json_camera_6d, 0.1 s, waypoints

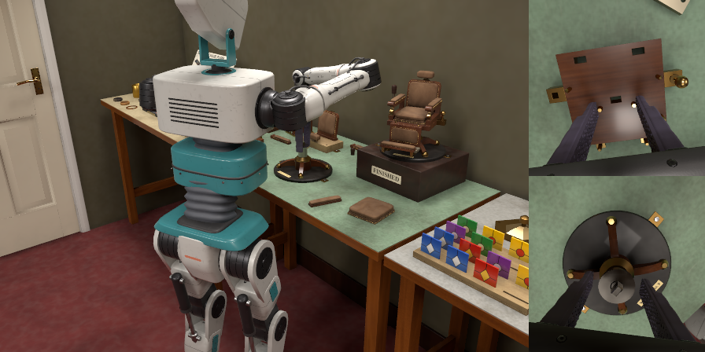R 145 -114 1876, 3 92 40, -41 38 -83, 70. L -113 -178 2216, 4 91 40, -77 28 -57, 57. Base. Camera 753, -4 -92 -40
{"right": {"position": [0.145, -0.114, 1.876], "rotation": [0.913, 0.138, -0.383, -0.406, 0.378, -0.832], "gripper": 0.070}, "left": {"position": [-0.113, -0.178, 2.216], "rotation": [0.633, 0.290, -0.718, -0.773, 0.283, -0.568], "gripper": 0.057}, "base": [0.000, 0.000, 0.000]}

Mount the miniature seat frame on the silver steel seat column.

{"right": {"position": [0.157, -0.159, 1.850], "rotation": [0.877, 0.169, -0.449, -0.479, 0.367, -0.798], "gripper": 0.067}, "left": {"position": [-0.076, -0.207, 2.149], "rotation": [0.790, 0.220, -0.573, -0.613, 0.333, -0.716], "gripper": 0.047}, "base": [0.000, 0.000, 0.000]}
